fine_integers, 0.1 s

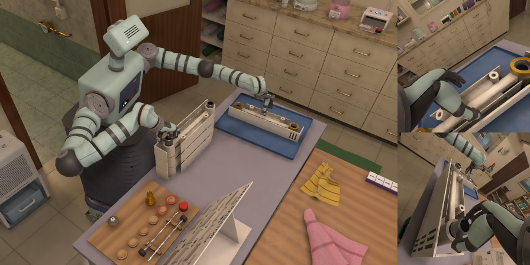R 418 -210 1041, 0 0 -100, 71 70 0, 17, tips 14 18 91, 14 57 92, 5 38 53. L 733 275 931, 24 -14 -96, -17 -98 10, 66, tips 13 0 104, 18 -79 106, 3 -79 105. Base. Camera 821 -1034 1968, -23 68 -69, 93 36 4
41810,-20962,104108,12073,28957,32,1654,1385,1826,9128,1416,5704,9195,526,3774,5306,73340,27494,93071,29844,-2350,3772,6599,1285,-19,10440,1805,-7883,10553,292,-7872,10542,0,0,0

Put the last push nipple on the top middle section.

41841,-20968,103201,12068,28950,36,133,1346,2286,8899,1545,4980,8928,526,3724,5369,73344,27490,93062,29841,-2349,3773,6616,1297,32,10437,1811,-7900,10551,296,-7889,10543,2,1,2
